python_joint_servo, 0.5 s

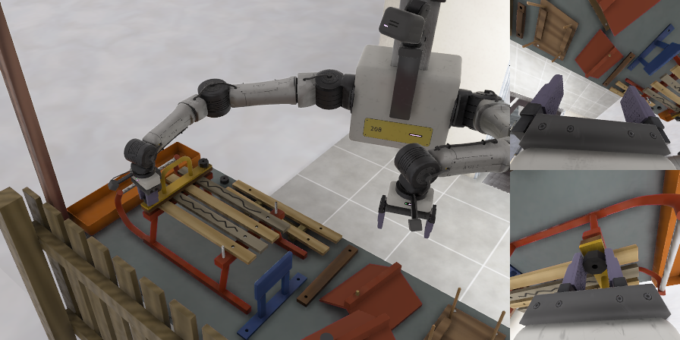R joints 74 76 -80 61 -91 84 -165, 459 -707 206, 0 0 -100, -50 -87 0, 32. L joints 109 16 -95 71 107 -97 55, 599 63 436, 0 0 -100, 0 -100 0, 94. Torso joints 344. Base. Camera 1547 32 1298, -74 -26 -62, -32 95 -2
right.servo_j([1.299, 1.331, -1.398, 1.067, -1.583, 1.459, -2.886])
right.gripper.move(0.032)
left.servo_j([1.909, 0.282, -1.657, 1.232, 1.875, -1.687, 0.954])
left.gripper.move(0.094)
torso.move(0.344)
base.move(0.000, 0.000, 0.000)

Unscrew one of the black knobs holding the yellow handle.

right.servo_j([1.299, 1.329, -1.399, 1.062, -1.583, 1.459, -2.886])
right.gripper.move(0.044)
